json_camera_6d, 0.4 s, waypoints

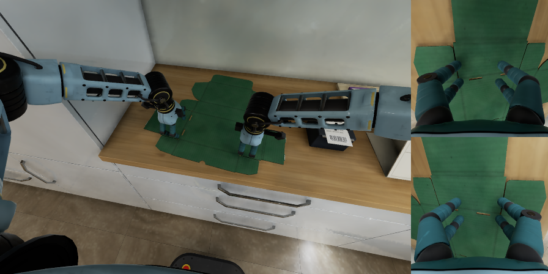R 150 21 649, 8 38 92, -29 89 -35, 61, tips 19 -39 131, 19 38 131, -19 38 131, -19 -38 131. L -113 -45 699, 8 39 92, 28 -89 35, 61, tips 19 38 131, 19 -38 131, -19 -38 131, -19 39 131. Base. Head 10 53. Camera 565, 0 -60 -80
{"right": {"position": [0.150, 0.021, 0.649], "rotation": [0.955, 0.235, -0.181, -0.285, 0.893, -0.349], "gripper": 0.061, "thumb": [0.019, -0.039, 0.131], "index": [0.019, 0.038, 0.131], "middle": [-0.019, 0.038, 0.131], "ring": [-0.019, -0.038, 0.131]}, "left": {"position": [-0.113, -0.045, 0.699], "rotation": [-0.956, -0.234, 0.179, 0.284, -0.892, 0.352], "gripper": 0.061, "thumb": [0.019, 0.038, 0.131], "index": [0.019, -0.038, 0.131], "middle": [-0.019, -0.038, 0.131], "ring": [-0.019, 0.039, 0.131]}, "base": [0.000, 0.000, 0.000], "head": [0.176, 0.920]}

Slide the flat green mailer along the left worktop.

{"right": {"position": [0.154, 0.036, 0.654], "rotation": [0.958, 0.228, -0.176, -0.277, 0.894, -0.351], "gripper": 0.061, "thumb": [0.019, -0.039, 0.131], "index": [0.019, 0.039, 0.131], "middle": [-0.019, 0.038, 0.131], "ring": [-0.019, -0.038, 0.131]}, "left": {"position": [-0.110, -0.028, 0.702], "rotation": [-0.958, -0.228, 0.174, 0.277, -0.894, 0.353], "gripper": 0.061, "thumb": [0.019, 0.038, 0.131], "index": [0.019, -0.039, 0.131], "middle": [-0.019, -0.039, 0.131], "ring": [-0.019, 0.038, 0.131]}, "base": [0.000, 0.000, 0.001], "head": [0.175, 0.920]}
